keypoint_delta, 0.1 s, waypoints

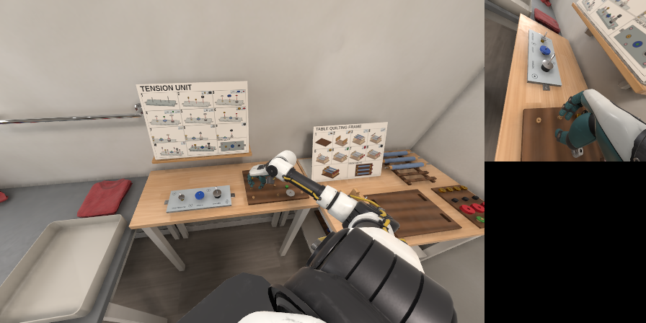R 74 620 509, 0 100 0, -88 0 47, 25, tips 15 25 125, 23 65 126, 6 65 125, -10 40 66, -22 39 59. Base. Head -37 41. Camera 1483, 1 67 74, 100 -1 0

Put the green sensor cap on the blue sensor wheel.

R550500511498500506502500490t500502500i500501500m500501500r500500500l500499500 B500500500 E501500
